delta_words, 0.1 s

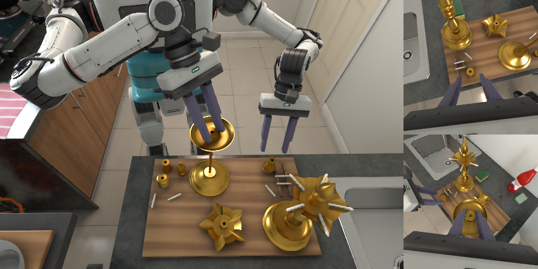R 23 411 312, 34 86 -37, -74 0 -67, 32. L 220 577 373, -4 91 -40, -99 0 10, 55. Base. Camera 675, -1 81 59, 100 1 0

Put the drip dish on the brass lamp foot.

R left 1 down 18 tipaway 0 close 31 L right 0 B500500500
